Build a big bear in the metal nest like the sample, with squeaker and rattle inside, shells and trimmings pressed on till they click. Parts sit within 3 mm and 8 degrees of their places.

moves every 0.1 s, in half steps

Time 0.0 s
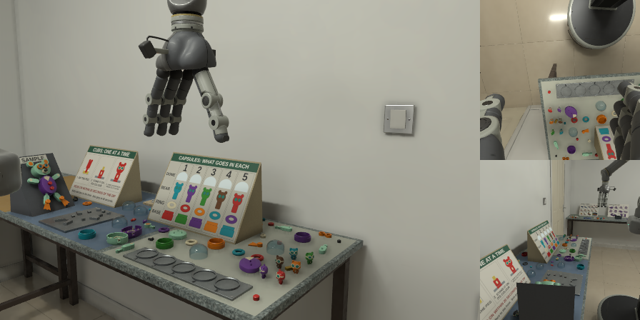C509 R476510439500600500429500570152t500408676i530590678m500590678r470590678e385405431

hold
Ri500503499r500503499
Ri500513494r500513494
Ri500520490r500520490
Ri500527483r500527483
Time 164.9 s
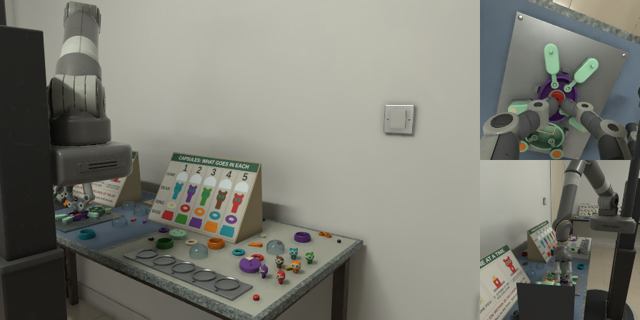C509 R353595601494600499408495539002t500486675i530612667m500511677r470609668e380437563

R500494498i500512490r500512491
R500494500i500509492r500508494
Rm500501500
Rr500504497
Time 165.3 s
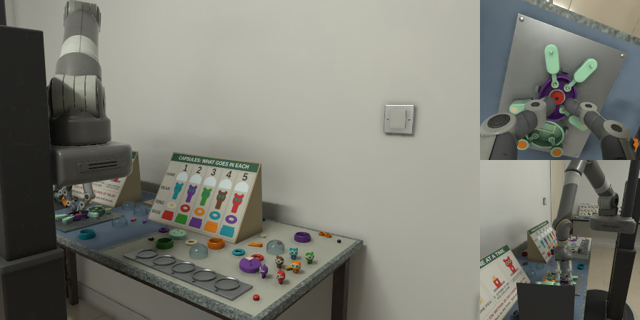C509 R353594600494600499408495539012t500481676i530623658m500516678r470622659e381436563

Ri500501499
hold
R500496500t500497500m500503500
R500486500
R502474498500502500500t500498500m500502500
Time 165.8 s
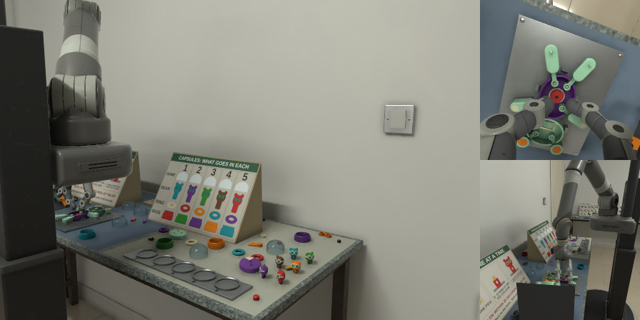C509 R353591601494600499408495539016t500479676i530624657m500519678r470624657e381436562

R509466495500512500500
R516468491500526500500
R525478484500540498500
R532488481500552498500
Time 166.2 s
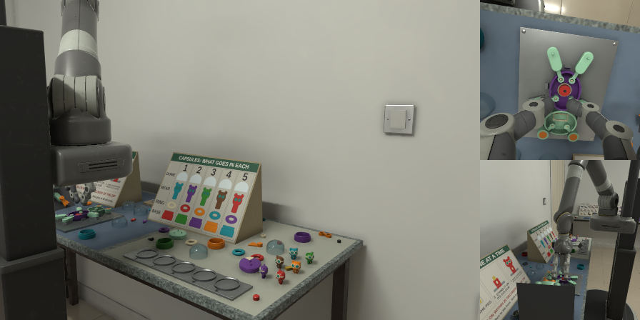C509 R358586598494600501420495560017t500479676i530624657m500519678r470624657e382430557

R534494477500558500500
R536496478500558500500
R536498478500558498500
R536498478500558498500
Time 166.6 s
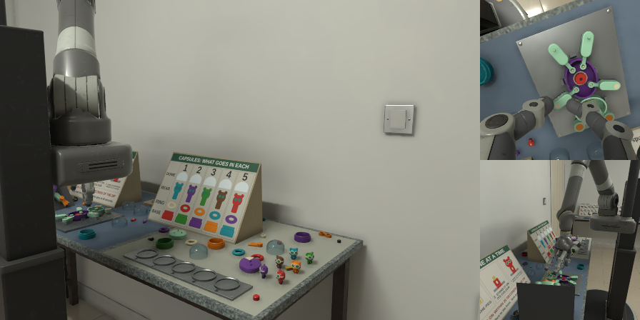C509 R366585593495600504455495589017t500479676i530624657m500519678r470624657e381426552

R539498476500556498500
R538498478500556498500
R538500478500558498500
R537500476500558498500
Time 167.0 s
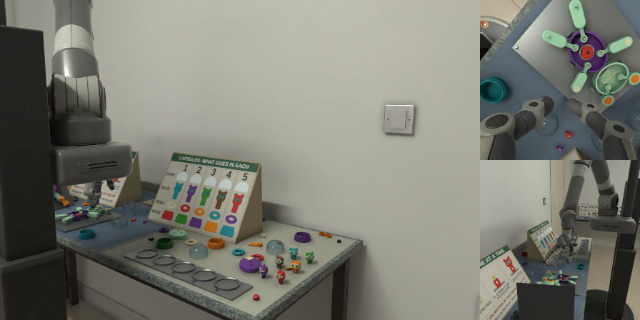C509 R374585588498600505499495600017t500479676i530624657m500519678r470624657e379424549

R539500476500556498500
R540500478500556498500
R540500478498556498500
R540500480498558498500
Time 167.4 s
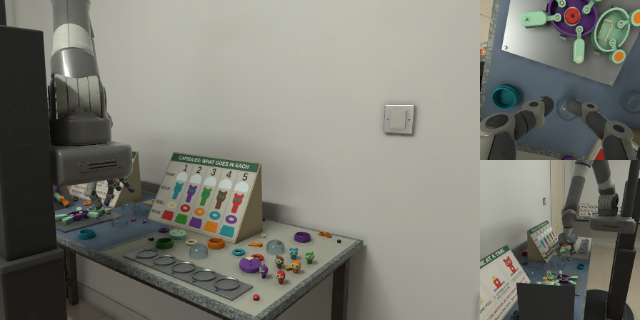C509 R383585583502600505542495590017t500479676i530624657m500519678r470624657e379422547

R539500482500558498500
R541500485500556500500
R543500487498556500500e492504501
R544500491498558498500e486506502
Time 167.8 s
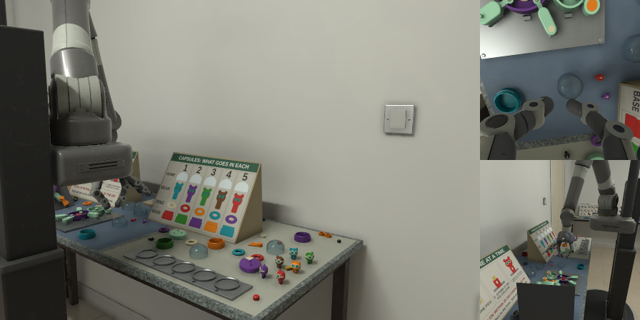C509 R393585580504600503578495562017t500479676i530624657m500519678r470624657e378422547

R543500495498558498500e491506507
R547500498498556500500e494508509
R551500498498556500500e498510512
R553500497498558498500e500510512
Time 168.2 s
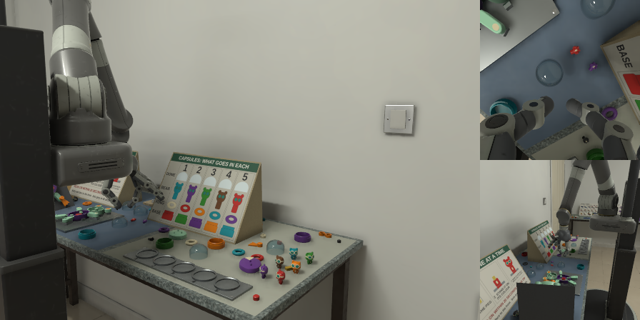C509 R404585580505600499597495522017t500479676i530624657m500519678r470624657e377424549

R556500495500558498500e504510515
R558500496500556500500
R562500492498556500500
R566500491498558500500
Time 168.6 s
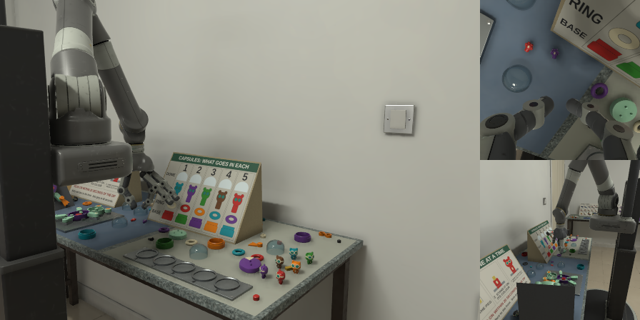C509 R417585578504600496597495477017t500479676i530624657m500519678r470624657e379427553

R569500487498558500500
R572500482498556500500
R575500478500556500500
R578500473500556500500
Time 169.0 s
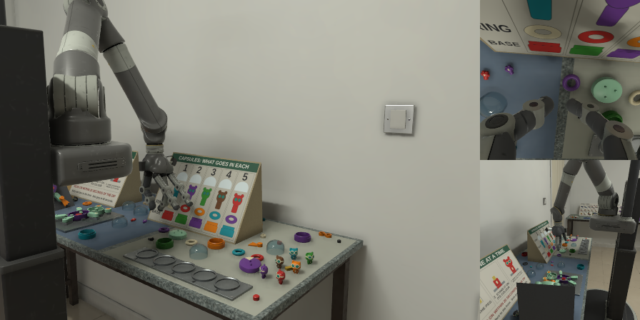C509 R433585574501600494577495437017t500479676i530624657m500519678r470624657e386430558

R581500467498558500500
R582500461498558500500
R581500455500558500500
R582498447500558500500e554518519
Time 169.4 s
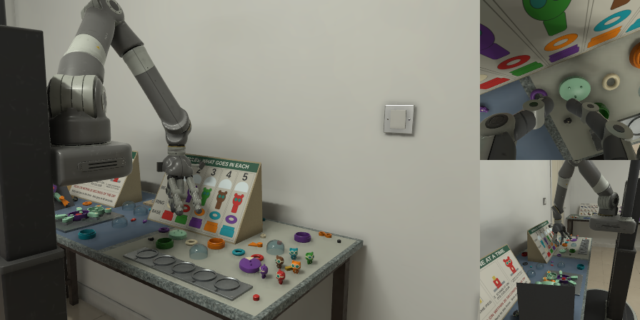C509 R452585565498600494541495409017t500479676i530624657m500519678r470624657e396433563

R583500439500556500500e556522520
R580500434500556500500e564520517
R575500428498556502500e569520512
R572500423498556502500e574520506
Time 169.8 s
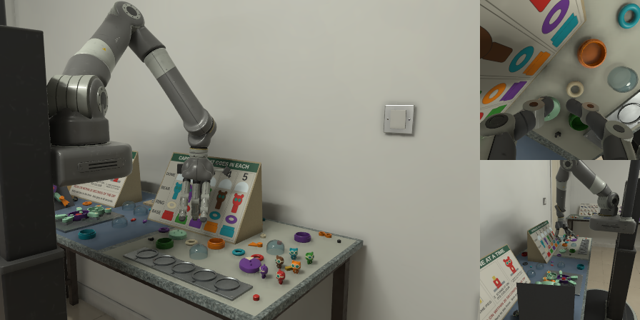C509 R469585549494600495498495400017t500479676i530624657m500519678r470624657e411438567

R567500418500556500500e575520502
R563498415500554500500
R559500413500552500500
R559500413500552500500
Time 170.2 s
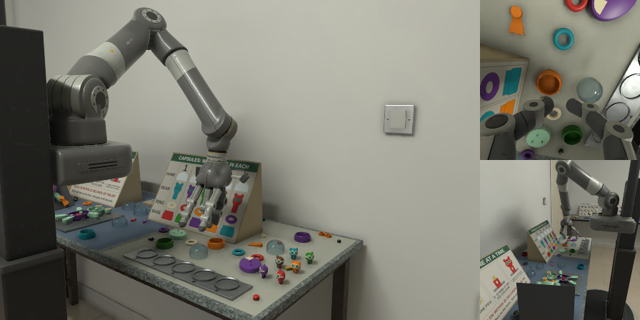C509 R482585533492600498462495408017t500479676i530624657m500519678r470624657e429442566

R566500420500550500500
R577498428500544500500
R582500437500536500500
R587500442500532500500
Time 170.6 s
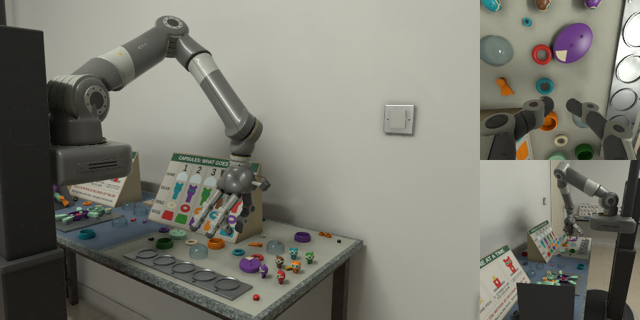C509 R501585515491600501430495428017t500479676i530624657m500519678r470624657e448449562

R591500444500526500500
R590500446500520500500
R590500446500516498500
R590500448500514498500
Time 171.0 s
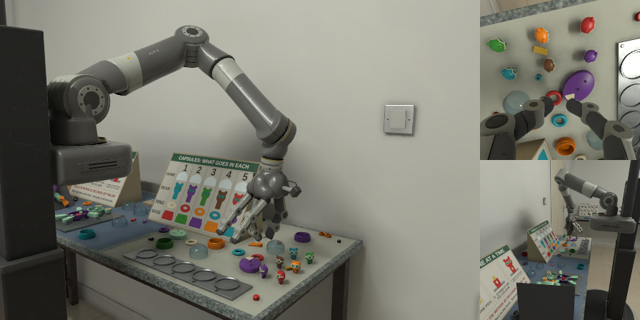C509 R521585503491600503420495440017t500479676i530624657m500519678r470624657e464457554

R579500454500510498500
R563504464
R545508473498502498500
R529510483
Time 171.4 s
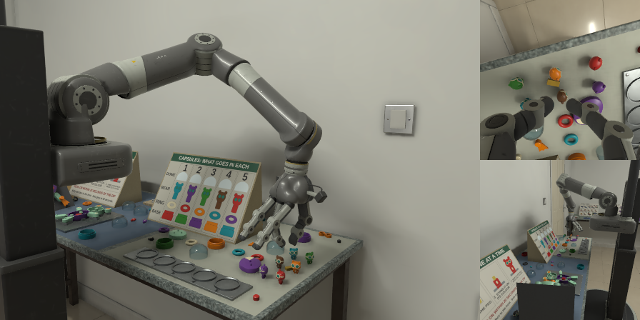C509 R534586495491600503418494443017t500479676i530624657m500519678r470624657e475463547

R515512492
R504510499
R500506500
hold
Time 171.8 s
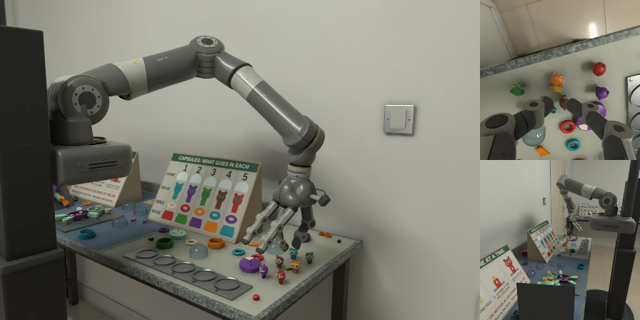C509 R535588495492600503418495443017t500479676i530624657m500519678r470624657e476465546

hold
R500514502502502502500
R500530502504506503500
R502540500504508503500
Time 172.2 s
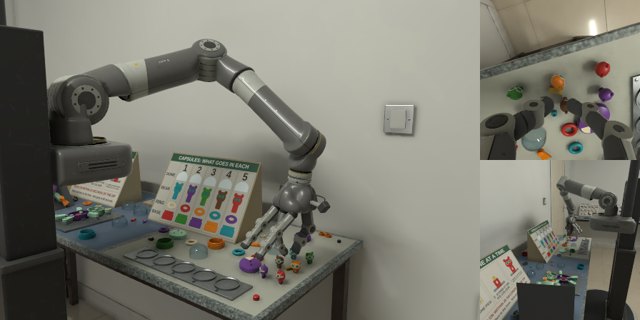C509 R535592495490599504416494446017t500479676i530624657m500519678r470624657e478468545

R502540500504506501500e515532494
R500536500502504500500
R500526502
R500518500
